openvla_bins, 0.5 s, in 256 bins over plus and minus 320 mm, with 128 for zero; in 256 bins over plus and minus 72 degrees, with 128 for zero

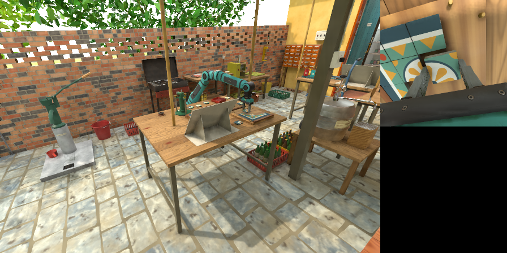R 534 -155 1657, 5 89 45, -51 -37 78, 57. Base. Camera 697, -5 -89 -45

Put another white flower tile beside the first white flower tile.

128 131 129 129 128 128 112 128 128 128
